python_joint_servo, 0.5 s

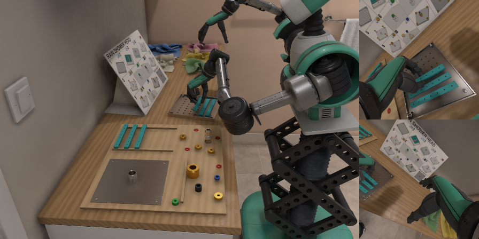R joints 75 99 -35 131 -88 80 -143, 400 -328 239, 0 0 -100, 100 0 0, 96, tips 15 -12 123, 21 106 124, 4 106 125, -13 107 122, -28 104 102. L joints 73 10 -71 104 36 -97 68, 456 -98 40, -10 1 -100, -98 19 10, 11, tips 15 -33 124, 23 -59 126, 6 -59 125, -11 -43 56, -22 -41 51. Torso joints 213. Base. Camera 398 1110 625, 10 -87 -49, -99 -10 -3
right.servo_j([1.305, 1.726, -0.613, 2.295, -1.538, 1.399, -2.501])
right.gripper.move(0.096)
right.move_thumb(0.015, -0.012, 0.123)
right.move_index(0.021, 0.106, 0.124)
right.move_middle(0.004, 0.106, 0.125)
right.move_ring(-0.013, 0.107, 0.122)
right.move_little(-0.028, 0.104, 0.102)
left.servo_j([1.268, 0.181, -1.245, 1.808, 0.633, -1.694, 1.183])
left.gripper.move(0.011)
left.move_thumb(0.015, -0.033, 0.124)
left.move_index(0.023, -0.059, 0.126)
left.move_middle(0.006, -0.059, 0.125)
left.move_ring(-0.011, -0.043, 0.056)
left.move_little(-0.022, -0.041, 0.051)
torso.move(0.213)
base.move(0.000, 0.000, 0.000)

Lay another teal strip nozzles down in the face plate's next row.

left.servo_j([1.246, 0.185, -1.254, 1.797, 0.611, -1.671, 1.199])
left.gripper.move(0.000)
left.move_thumb(0.017, -0.046, 0.119)
left.move_index(0.022, -0.050, 0.123)
left.move_middle(0.005, -0.053, 0.122)
left.move_little(-0.021, -0.041, 0.051)
